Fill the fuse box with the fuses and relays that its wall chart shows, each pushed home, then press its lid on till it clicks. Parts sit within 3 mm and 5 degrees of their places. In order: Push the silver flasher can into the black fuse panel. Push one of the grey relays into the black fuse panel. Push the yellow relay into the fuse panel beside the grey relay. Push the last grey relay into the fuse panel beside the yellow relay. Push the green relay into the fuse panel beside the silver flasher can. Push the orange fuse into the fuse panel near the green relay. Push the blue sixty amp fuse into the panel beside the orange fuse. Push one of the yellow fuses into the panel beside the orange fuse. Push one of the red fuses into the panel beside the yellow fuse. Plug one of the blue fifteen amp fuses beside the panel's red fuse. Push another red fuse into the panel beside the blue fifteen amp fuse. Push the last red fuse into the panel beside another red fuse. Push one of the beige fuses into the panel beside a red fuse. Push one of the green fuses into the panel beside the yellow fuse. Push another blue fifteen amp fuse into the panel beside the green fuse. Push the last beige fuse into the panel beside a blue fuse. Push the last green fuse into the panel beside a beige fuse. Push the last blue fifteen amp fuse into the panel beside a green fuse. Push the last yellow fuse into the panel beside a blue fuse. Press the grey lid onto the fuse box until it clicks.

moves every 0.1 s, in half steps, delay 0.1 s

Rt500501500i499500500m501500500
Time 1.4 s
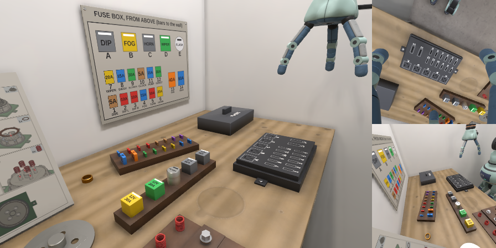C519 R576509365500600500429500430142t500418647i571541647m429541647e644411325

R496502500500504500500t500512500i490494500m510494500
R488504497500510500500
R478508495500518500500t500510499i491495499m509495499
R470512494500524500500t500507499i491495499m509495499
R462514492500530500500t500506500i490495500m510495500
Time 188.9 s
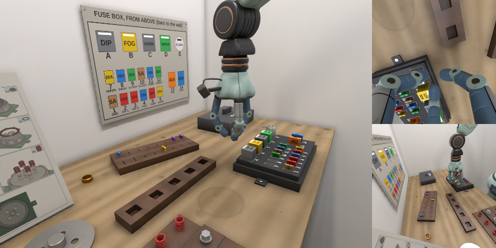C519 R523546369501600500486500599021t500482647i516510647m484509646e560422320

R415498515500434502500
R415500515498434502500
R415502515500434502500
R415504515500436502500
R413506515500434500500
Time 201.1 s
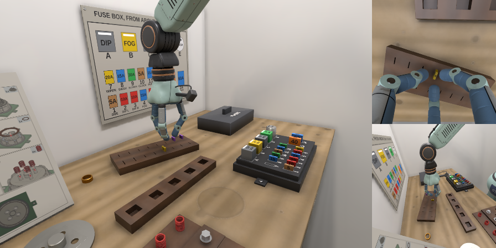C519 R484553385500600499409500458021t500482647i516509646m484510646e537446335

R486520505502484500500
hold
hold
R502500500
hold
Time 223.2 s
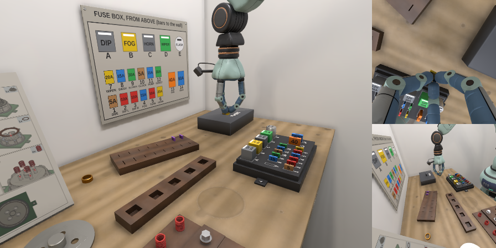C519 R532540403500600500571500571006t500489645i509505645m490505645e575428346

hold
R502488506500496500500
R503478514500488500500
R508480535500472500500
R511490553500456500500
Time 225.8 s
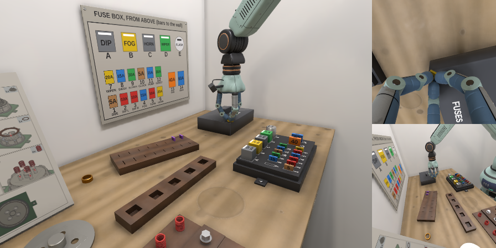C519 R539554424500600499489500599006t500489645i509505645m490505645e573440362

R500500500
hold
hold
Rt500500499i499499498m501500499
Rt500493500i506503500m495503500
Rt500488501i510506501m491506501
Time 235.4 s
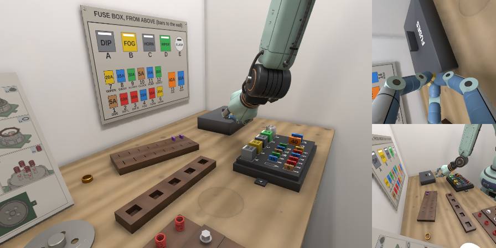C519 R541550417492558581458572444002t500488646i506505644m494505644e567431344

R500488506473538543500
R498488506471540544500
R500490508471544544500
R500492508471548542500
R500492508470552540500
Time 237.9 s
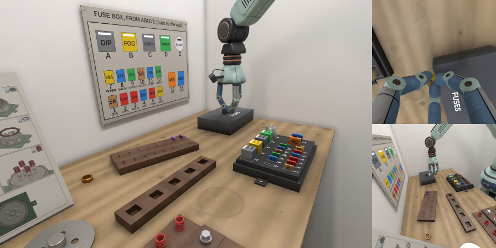C519 R539544422500600500490500599002t500488646i506505644m494505644e576435357

R507480442500518500500
R511490420500526500500
R511498407500532500500
R512504399498534500500
R512508397498536500500
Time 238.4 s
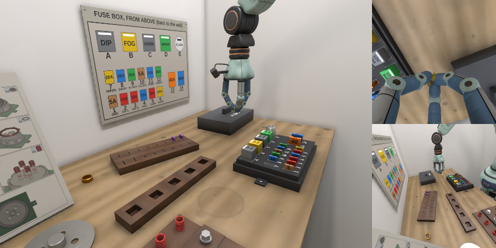C519 R542541406500600500509500600002t500488646i506505644m494505644e579427347

R512510399498536500500
R512514399498534500500
R512518399498534500500
R512520401500534500500
R512524405500532500500
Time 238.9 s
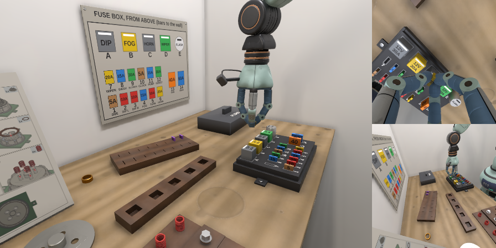C519 R545545375500600500543500590002t500488646i506505644m494505644e584418330

R511530409498530500500
R508534426498526500500
R505534446498520500500
R504532468498512500500
R503526486
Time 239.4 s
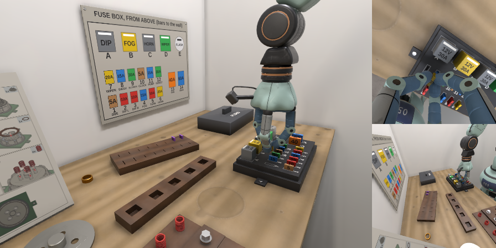C519 R548553356500600500563500577002t500488646i506505644m494505644e583417326

R500514496
R500504500
R500500500
hold
Rt500513493i488491492m511492492
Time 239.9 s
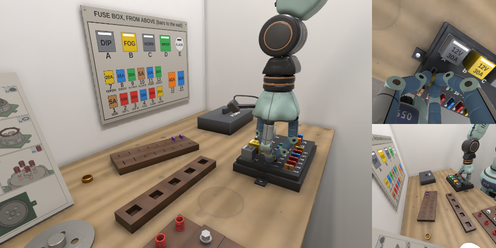C519 R548556355500600500564500577002t500489646i506505644m494505644e581418327

R498502502500504500500t500521487i479486483m520487483
R498502504500506500500t500525484i475484478m525484478
R500504502500504500500
R500506500i475484478
R500510500
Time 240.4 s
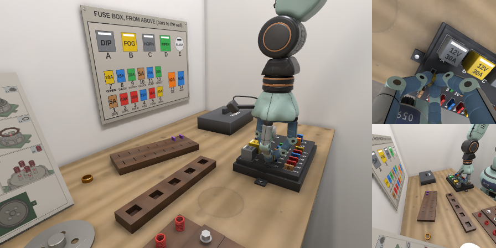C519 R548557355500600500566500575000t500490646i505505644m495505644e580419328

R500512500
R502514500
R502516500
R500524500
R500528500
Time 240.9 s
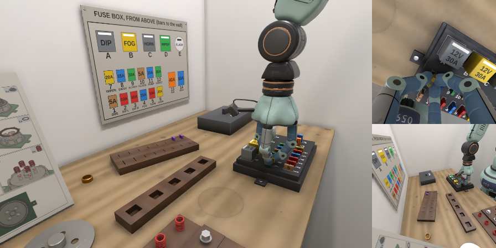C519 R548559355500600500566500575000t500490646i504504643m495504643e579419329

R502526500
hold
hold
R502508500
R502492500
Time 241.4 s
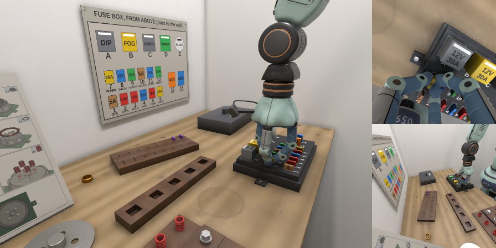C519 R548559355500600499566501575000t500490645i504505643m495505643e579420329

R500484500
R500482500t500524484
hold
hold
hold
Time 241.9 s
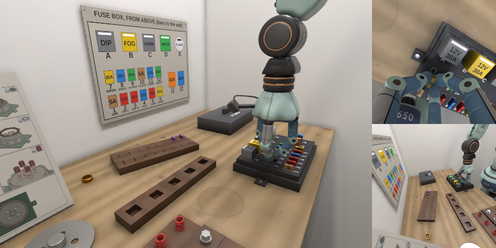C519 R548556355500600500566500575000t500490646i504505643m495504643e581418327

R498500502500502500500
R496502502500504500500
R498504502500504500500
R500506502
R500510500
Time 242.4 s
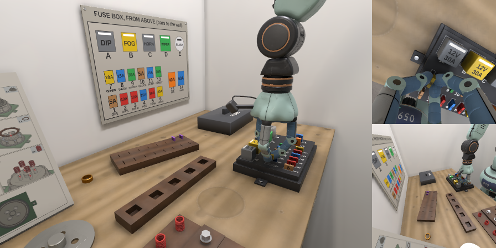C519 R547557355500600500568500573000t500490646i504505643m495504643e580419328

R500512500
R500514500
R500514500
R500518500
R502524500
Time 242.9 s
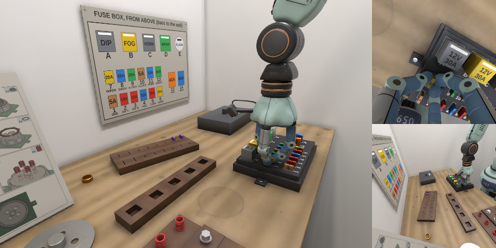C519 R547559355500600500568500573000t500490645i504505643m495504643e579420329

R502526500
Rt500523485
hold
hold
R502512500t500512494i487491491m513491491
R502502500t500500501i499500500m501500500
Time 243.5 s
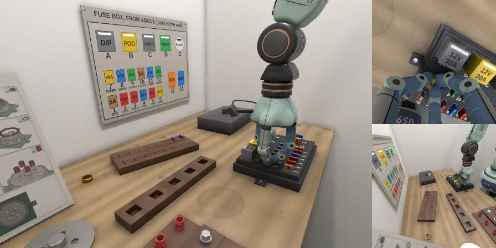C519 R547559355499600500568501573000t500490645i504505643m495505643e578420330

R500500500t500498500i502501500m498501500
R500500500t500497499i503502500m497502500
Rt500497499
R500496500i502501500m498501500
R500486500
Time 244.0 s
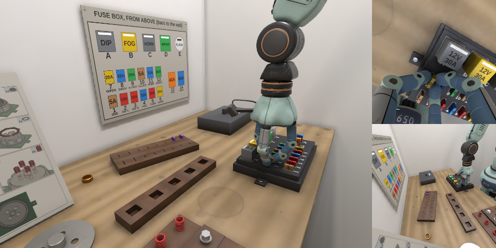C519 R547559355500600500568500573008t500486645i508507644m492506643e579419329

R500478498i503501501m497501501
R500472494500496500500t500498501i505501502m496502502
R498472492500492500500t500502502i501498503m499499503
R498486492500492500500t500502501i500498502m500499502
R498504496t500504501i497498501m502498501
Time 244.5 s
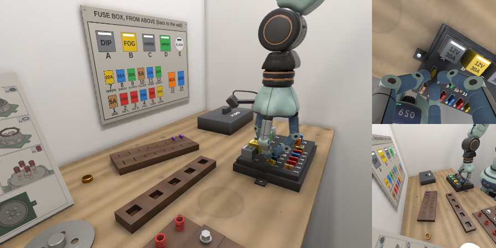C519 R547553354500600500566500575013t500484646i512508646m488508646e583417325

Rt500505500i495497500m504497500
Rt500505500i495497500m504497500
Rt500506500i495497500m504497500
Rt500505500i496497500m505497500
Rt500503498i495497497m504498498
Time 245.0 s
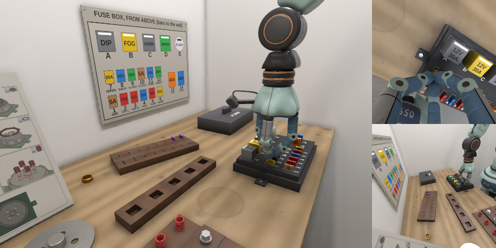C519 R547553354500600500565500576001t500491647i507504647m492504647e583417325

Rt500505497i492495496m506496497
R500502498t500506497m507496496
R500504498m506497497
R500508500
R500512500
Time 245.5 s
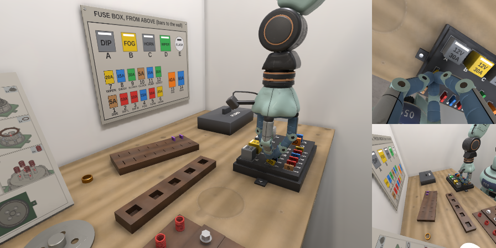C519 R547554354500600500565500576000t500493647i506503648m493504647e583417326

R500516500
R502522498
R502526498t500505497i494497497
R502526498i494497497
R502530498i495498497
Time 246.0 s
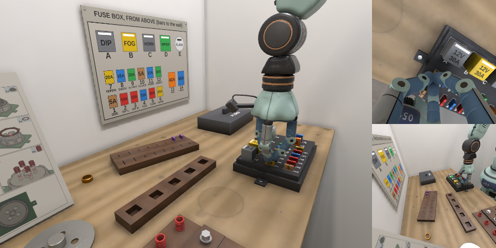C519 R547556354500600500565500576000t500492647i505502647m493503646e581418327

R502534496t500505498m505498498
R500536496
R500536496t500505498
hold
Rt500504498i495499500m504499500
hold
R500532496
R500524496i496499500m503499500
R502514496
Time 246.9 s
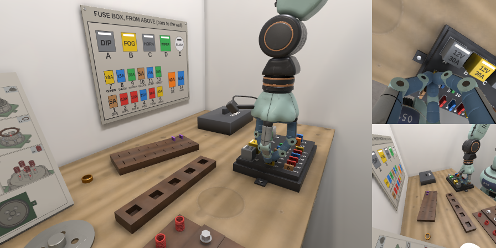C519 R547556354500600501565500576000t500491647i505502645m494502645e581418327

R502502496
R502492496
R500484500498498500500
R500474506500496500500
R501470522500490500500
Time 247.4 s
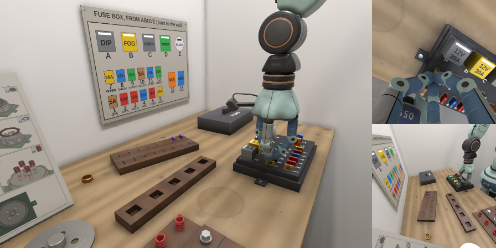C519 R547553354500600500564500577000t500492647i506503647m493503646e584417325

R500470538500482500500
R501474554500476500500
R500478566500472500500
R500484572500470498500
R502488574500468498500
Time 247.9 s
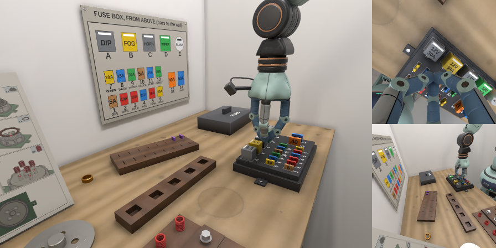C519 R547547365499600499550501587000t500492647i506503647m493503646e586416327

R502494570500468500500
R500500566502470500500
R499506556502476500500
R499512544500480500500
R500516528500486500500
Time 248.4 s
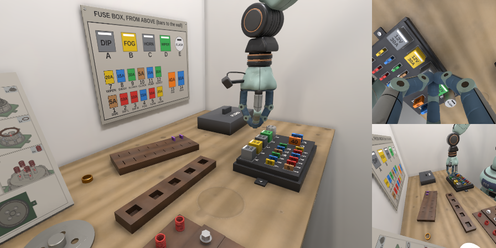C519 R547545383500600499524501597000t500492647i506503647m493503646e583420335

R501516516502494500500
R502512506502498500500m505497498
hold
Rt500504498
hold
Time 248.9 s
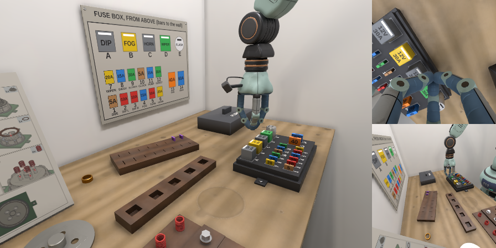C519 R547549388500600499518501598000t500492647i506503647m493503647e581422339

R500500502500498500500t500503498
R497498514500492500500t500498499i501501499m499501499
R496496532500486500500t500489500i510506500m491506500
R497494554500478500500t500484500i516510500m485509500
R496490572500470500500t500486500
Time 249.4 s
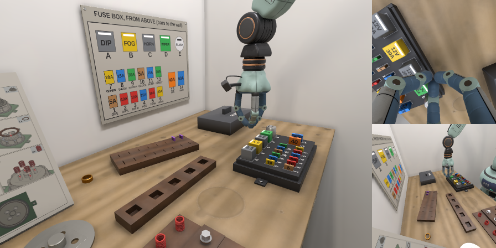C519 R547548394500600499507501600017t500482647i513508646m486507646e580424342

R495488588500460500500
R494488600500454500500t500498500m497502500
R494488610502452500500i501500500
R492490610502452500500t500501500
R492492610502452500500
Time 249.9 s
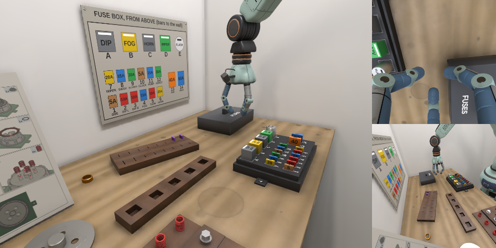C519 R545545418500600499471501596034t500475647i522513647m478512646e578431354

R494492610502452500500i499500500
R494494608502452500500t500501500i499499500m501500500
R494498602502454500500
R495504590502460500500
R494510574502468500500
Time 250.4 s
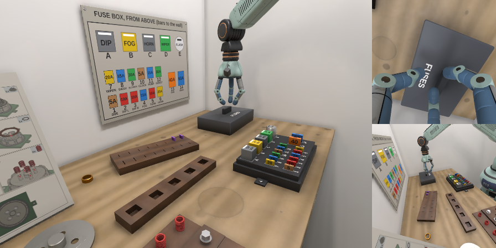C519 R543543447500600499432501574032t500476647i521512647m479512646e576448371

R495516548502478500500
R499518524502488502500
R499512510
R500506502500500500500
hold
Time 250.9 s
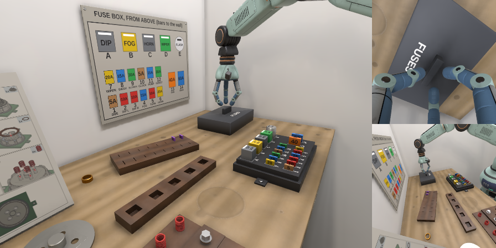C519 R542547456500600499423500563032t500476647i521512647m479512646e575460379

hold
R500510502
R500522506
R500530504
R500530502
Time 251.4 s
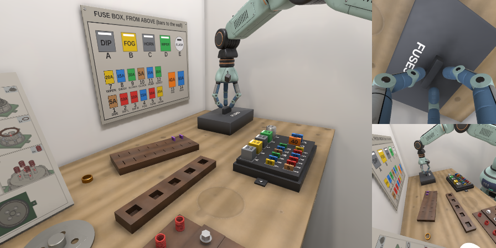C519 R542550457500600499423501563032t500476647i521512647m479512646e575462380

R500524500
R500518500
R500510500
hold
R500500500t500505500i495498500m504498500
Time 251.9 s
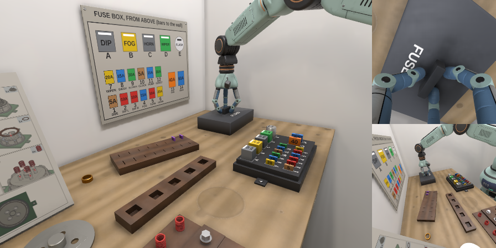C519 R542555457500600499423501564032t500476647i521512647m479512646e575464381

hold
Rt500505500i495498500m504498500
Rt500505500i495497500m504498500
Rt500500499i496497500m504498500
Rt500499500i495497500m504497500
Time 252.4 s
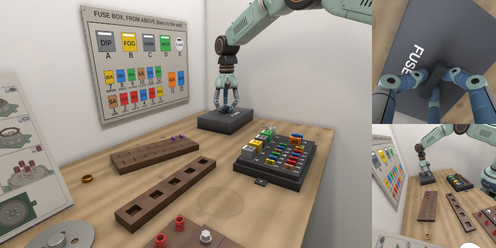C519 R542555457500600499423501564021t500482647i516509647m484509647e575464381

Ri495496500m499500500
Ri494496499m499500500
Ri494496499
Ri494496499
Ri494496499
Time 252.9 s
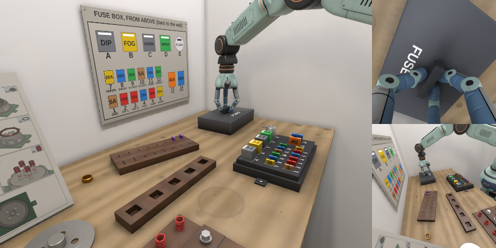C519 R542554457500600499423500564018t500479647i510506648m485509647e575464381

Ri494496499
Rt500508497i492494495m508496497
Rt500518491i480488485m520489488
Rt500527485i471482474m528484479
Rt500527484i473480473m524484480
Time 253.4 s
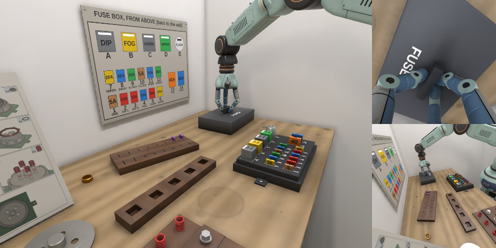C519 R542555457500600499423501564007t500482646i504506645m492506643e575464381

hold
Ri475480475m523485480
hold
hold
R500484498
R500468496
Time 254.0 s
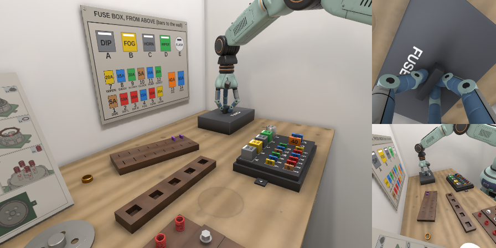C519 R542555457500600499423501563007t500482646i503506645m493506643e575464381

R503448486
R506436472
R511434447
R515438423
R517448407
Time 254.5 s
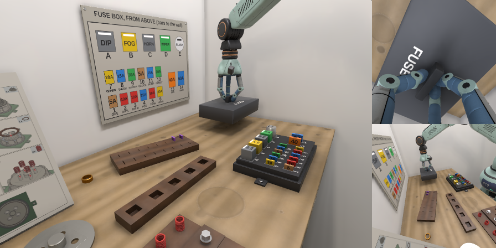C519 R544540448500600500423500564007t500482646i503506645m493506643e576452374

R520462399
R520474397498498500500i476479476
R520480393
R520488393
R520494393498500498500
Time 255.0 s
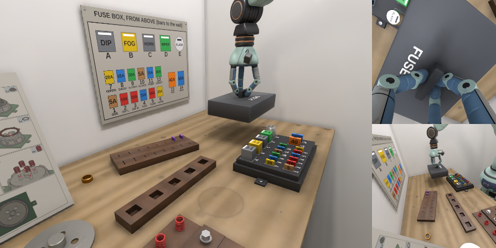C519 R550532418499600500422499563007t500482646i503506645m493506643e583426349

R520498393
R520502393
R520506393498498500500
R520512393
R520518399
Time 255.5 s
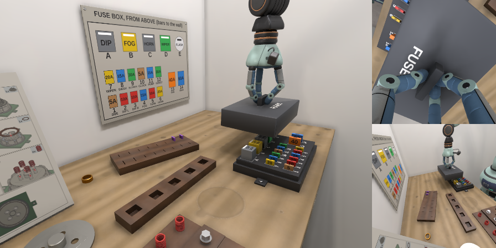C519 R555532391500600500422500562007t500482646i503506645m493506643e589417333

R519524407
R514536431i477478476m523485481
R508546460
R503542484
R500530496498500498500
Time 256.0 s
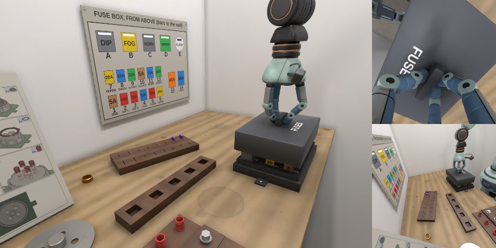C519 R559543373500600499422500562007t500482646i503506645m493506643e591415326

R500516498
hold
hold
hold
R500502502498498500500
R498508502
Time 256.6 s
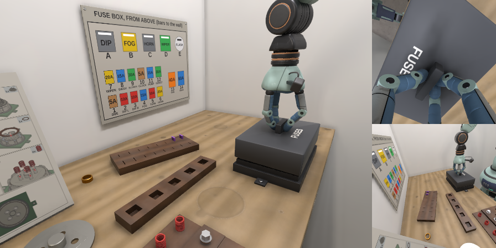C519 R559545373501600499422501562007t500482646i503506645m493506643e589416328

R500512500
R500514500i478477477
R500514500
R500514500
R500516500
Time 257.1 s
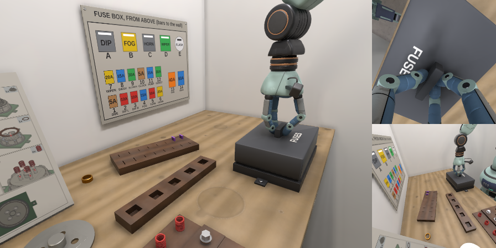C519 R559548373501600498421502562006t500482646i503506645m493506643e588417330

R500518500
R500522500
R500528500i473481475
hold
hold
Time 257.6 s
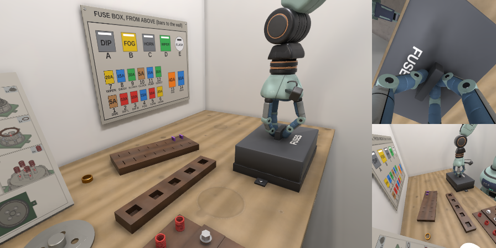C519 R559550373501600498421502561006t500482645i503506645m493506643e587417331

R498520500
R498512500
R500502500
R500494500
R500492500t500526486i474481475
hold
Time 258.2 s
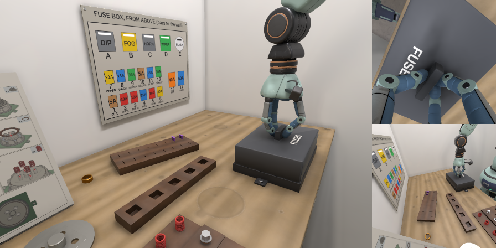C519 R559549373501600498421502561007t500482646i503506645m493506643e587417331

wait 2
R498496500t500514494i485489489m512492492
R498498500t500500499i499500500m501500500
Rt500498500i502501500m498501500
R500498500t500497500i503502500m497502500
Rt500493500i513506500m492504501
Rt500491500i515506501m490505502
R500498500t500495500m491504502
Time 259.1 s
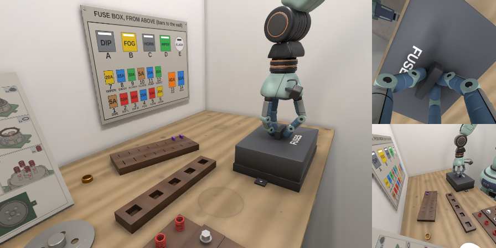C519 R559549373501600498421502561021t500475647i511510646m487509644e587417330

R500496500t500502500i507502501m494502502
R500486500i504500500m496501501
R500474500
R500458500
R500444500
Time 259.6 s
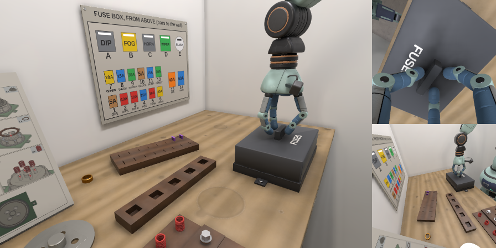C519 R559546373501600498421502561033t500475647i521512647m479512646e589416328

R500432500
R500426500
R502432500
R500442500
R500458500
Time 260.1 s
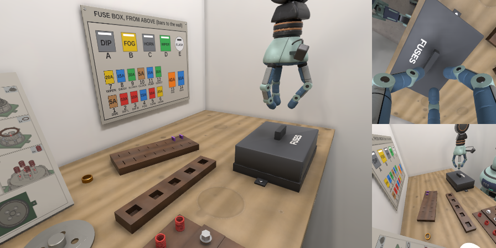C519 R559528373501600498421501561034t500475647i522512647m479512646e597412318

R500472500
R500486500
hold
hold
hold
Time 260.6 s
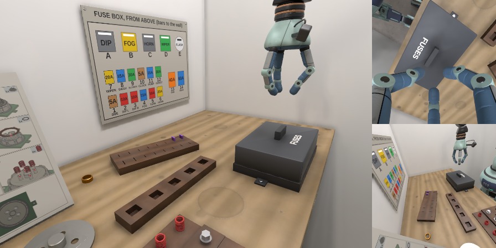C519 R559521373501600498421502561034t500475647i522512647m479512646e600411314

hold
hold
hold
hold
hold
